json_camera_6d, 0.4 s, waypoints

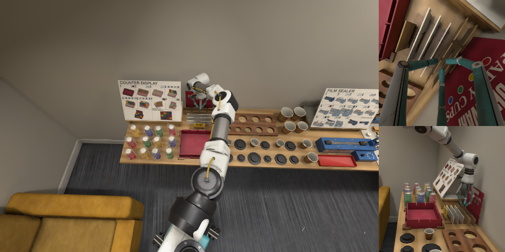R 80 -142 1369, 0 51 86, 2 -86 51, 22, tips 0 -18 200, 15 9 200, -15 9 200. Base. Head -59 60. Camera 1213, 0 -50 -87
{"arm": {"position": [0.080, -0.142, 1.369], "rotation": [-1.000, -0.016, 0.009, 0.018, -0.861, 0.508], "gripper": 0.022, "thumb": [0.000, -0.018, 0.200], "index": [0.015, 0.009, 0.200], "middle": [-0.015, 0.009, 0.200]}, "base": [0.000, 0.000, 0.000], "head": [-1.029, 1.039]}

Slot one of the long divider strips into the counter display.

{"arm": {"position": [0.081, -0.119, 1.416], "rotation": [-0.999, -0.034, 0.018, 0.038, -0.865, 0.500], "gripper": 0.022, "thumb": [0.000, -0.018, 0.200], "index": [0.015, 0.008, 0.199], "middle": [-0.015, 0.009, 0.199]}, "base": [0.000, 0.000, 0.000], "head": [-1.029, 1.039]}
